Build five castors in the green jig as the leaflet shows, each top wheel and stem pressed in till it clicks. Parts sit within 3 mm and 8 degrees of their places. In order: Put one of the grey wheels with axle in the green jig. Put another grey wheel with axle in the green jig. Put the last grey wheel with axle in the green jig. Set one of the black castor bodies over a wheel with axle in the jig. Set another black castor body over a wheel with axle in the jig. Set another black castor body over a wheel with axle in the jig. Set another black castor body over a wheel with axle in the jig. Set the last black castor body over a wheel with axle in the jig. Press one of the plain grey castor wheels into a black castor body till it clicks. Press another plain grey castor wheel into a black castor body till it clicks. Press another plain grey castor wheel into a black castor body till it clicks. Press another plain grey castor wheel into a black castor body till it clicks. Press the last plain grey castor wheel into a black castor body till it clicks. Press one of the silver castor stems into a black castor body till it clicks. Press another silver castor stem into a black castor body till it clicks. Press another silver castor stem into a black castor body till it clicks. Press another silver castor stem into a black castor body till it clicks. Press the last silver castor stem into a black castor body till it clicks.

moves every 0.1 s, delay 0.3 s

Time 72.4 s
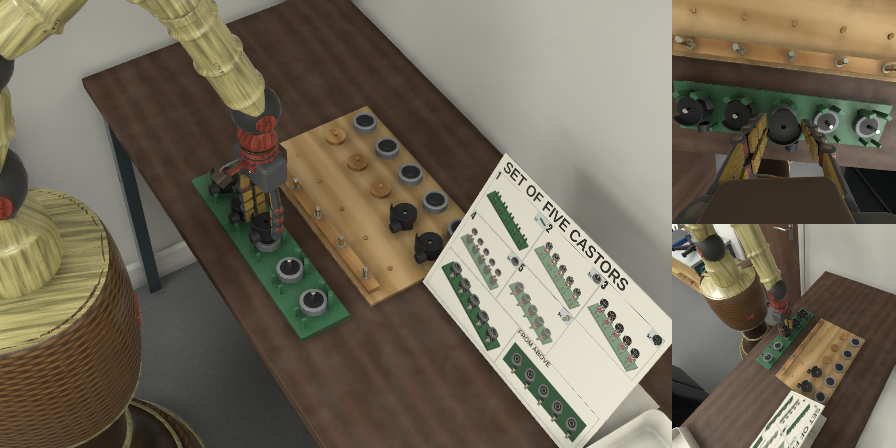C551 R470855543500600500565500424054e428693520

R499511499
R499512499
R499511499
R499507499
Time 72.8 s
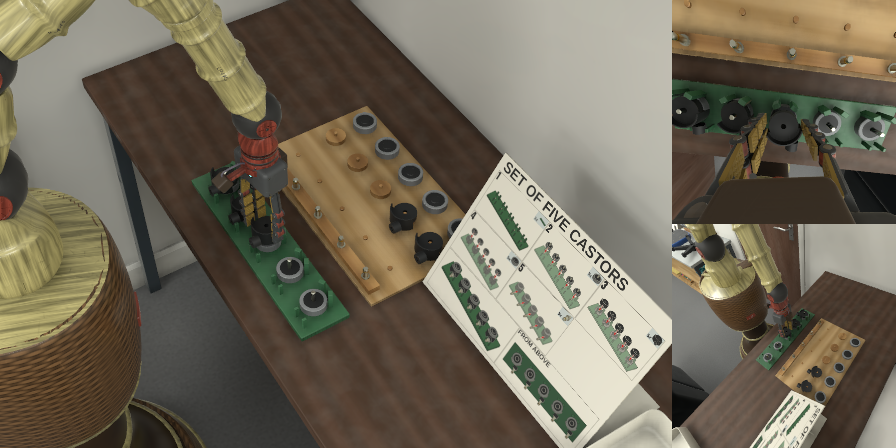C551 R470859543500600500566500425054e430696521

hold
hold
hold
R499499499500500500510
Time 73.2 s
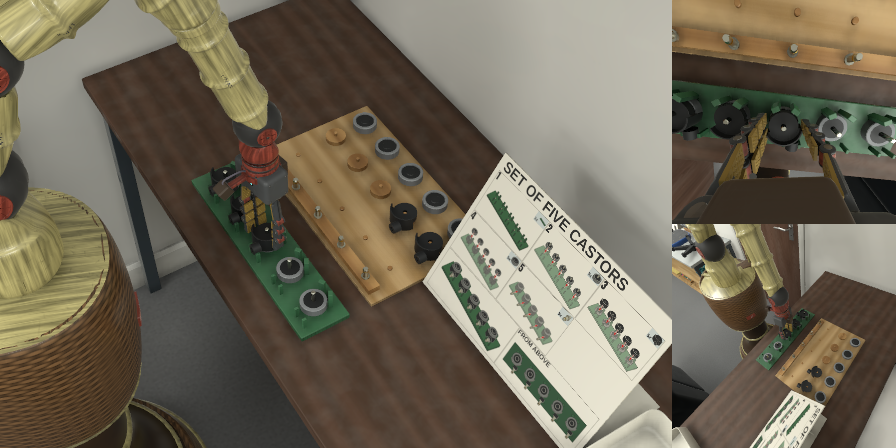C551 R470863543500600500566500425054e432698522

hold
hold
hold
hold
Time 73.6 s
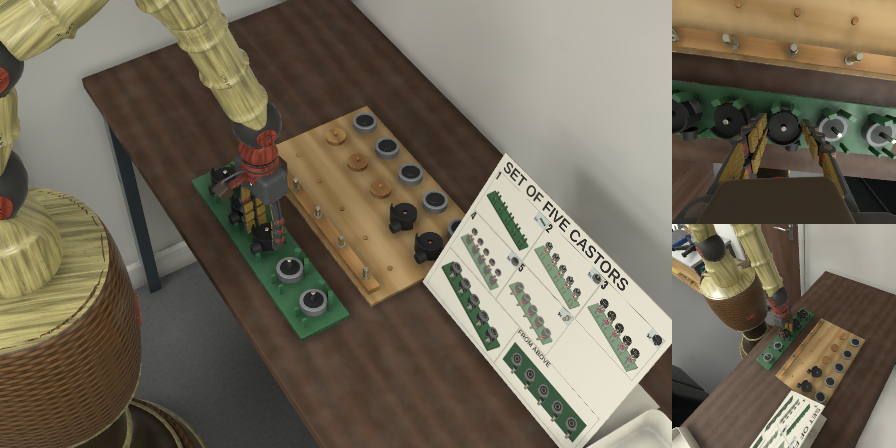C551 R470863543500600500566500425054e432698522

hold
hold
hold
hold
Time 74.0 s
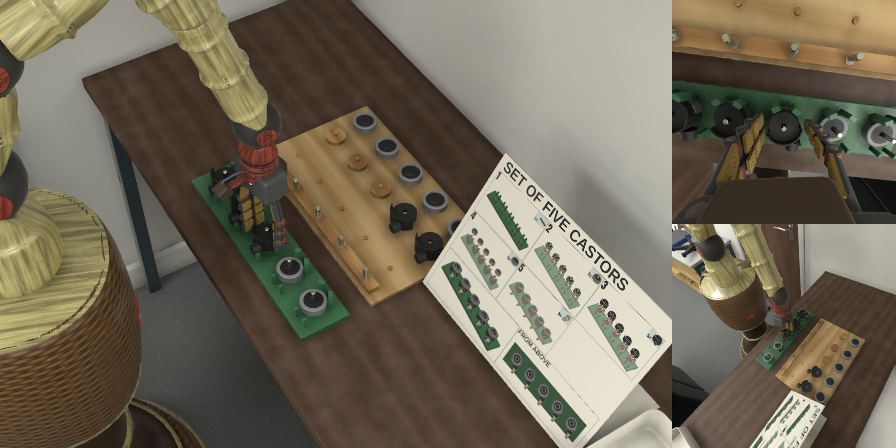C551 R470863543500600500566500425064e432698522

hold
R499492499500500500503
R501485499
R508475501
R517472503
R535478507
R549490510
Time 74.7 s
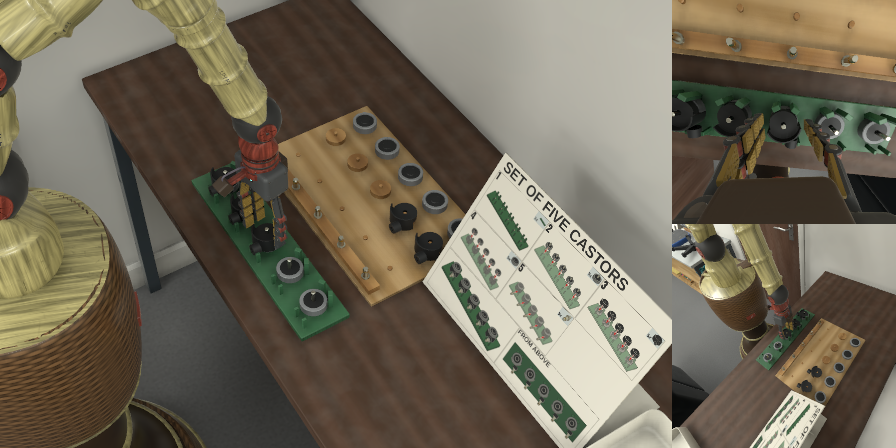C551 R471859543500600500566500425064e431697522

R558498512
R559499513
R557499512
R556498512
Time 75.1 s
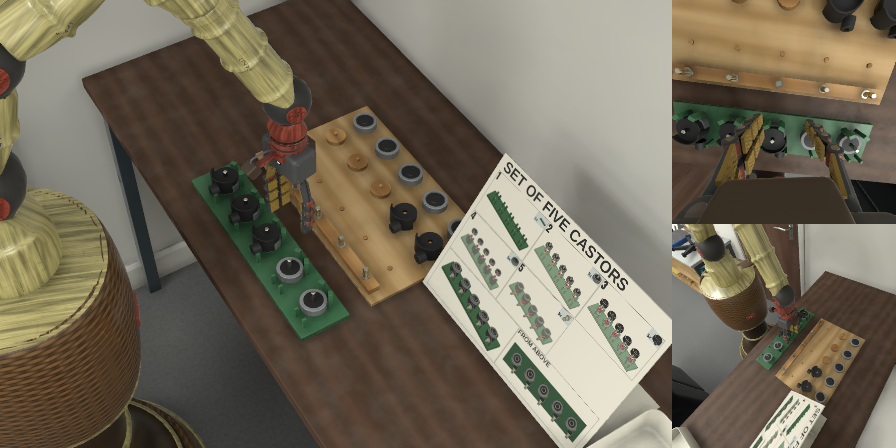C551 R489853548499600500566500425067e436698521

R556498511
R556498512
R553499511
R548500510
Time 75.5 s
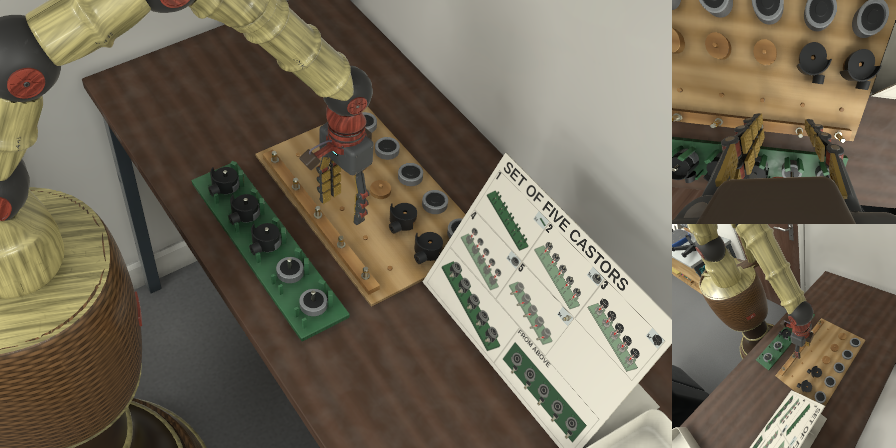C551 R509853552499600500566500425067e445704523

R536504507
R523507505501500498500
R510510502
R504509500
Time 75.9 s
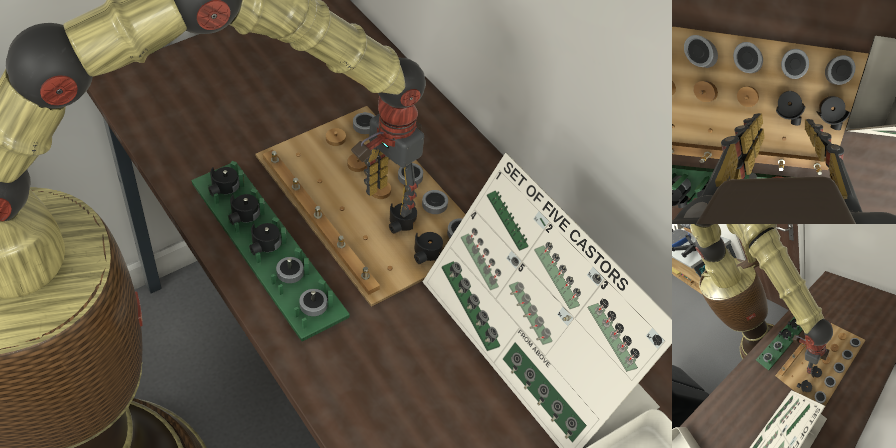C551 R532854558499600499566500425067e458718526

R500506499
hold
hold
hold
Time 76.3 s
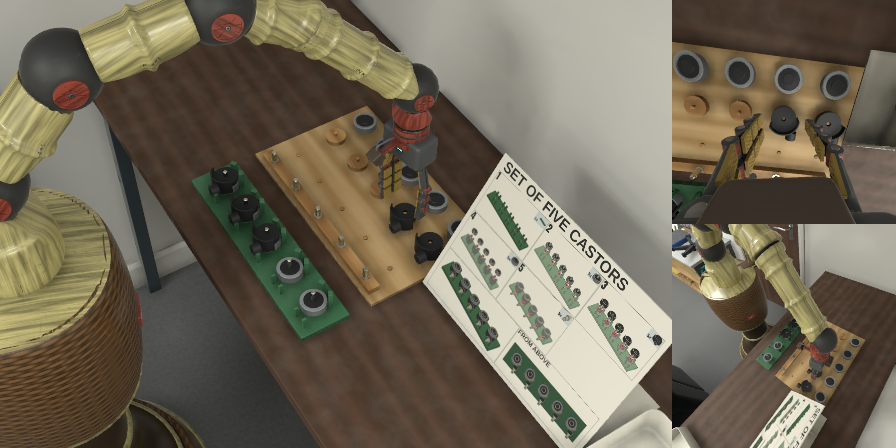C551 R535858558500600500566500425067e460722526

R499506499
R499514499
R499518499
R500514499
R499507499
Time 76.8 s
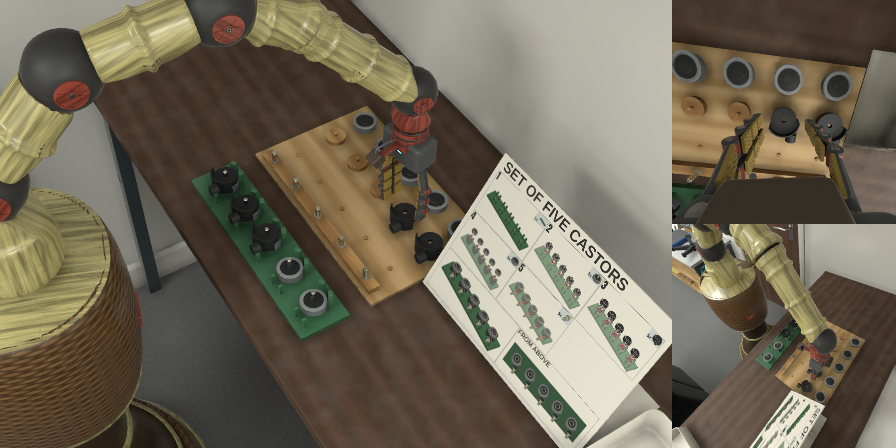C551 R535861558500600500566500425067e461724527

hold
hold
R499498499500501500460
R499498499500501500460
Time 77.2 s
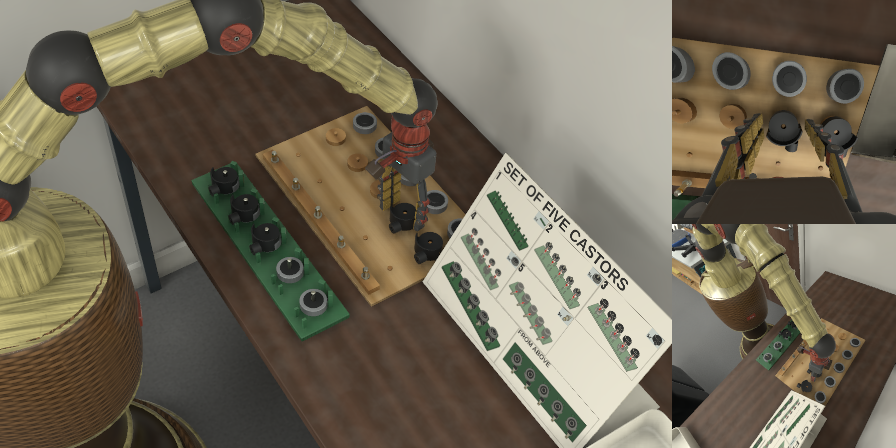C551 R535865559500600500566500425067e462726527

R500498499500500500460
hold
R499498499500500500460
R499498499500500500460
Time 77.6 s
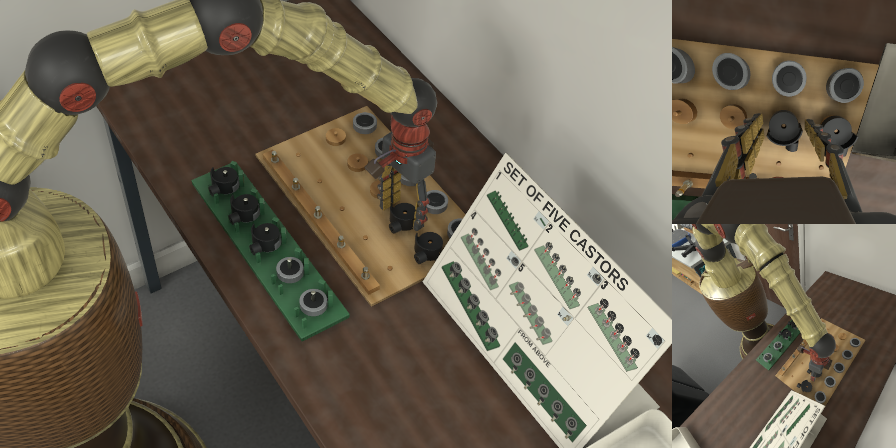C551 R535865559500600500565500424065e462726527

R499498499501500500490
R499498499501500500490
R499498498500500500490
hold
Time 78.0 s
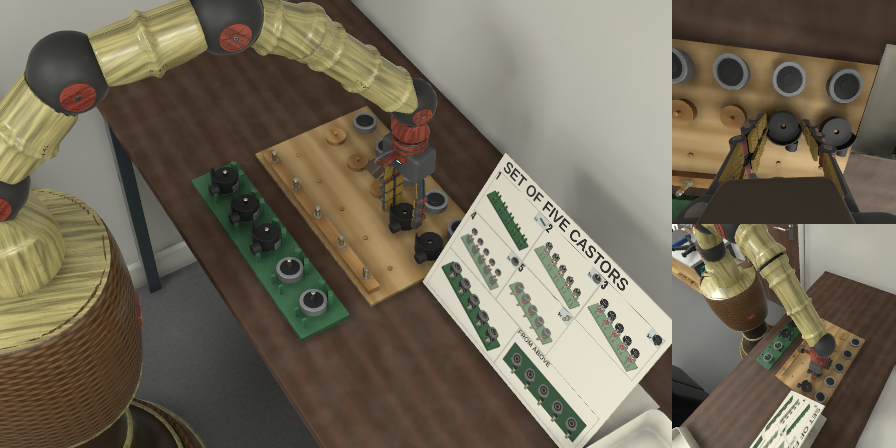C551 R535865559500600500565500424055e462726527

hold
hold
hold
hold
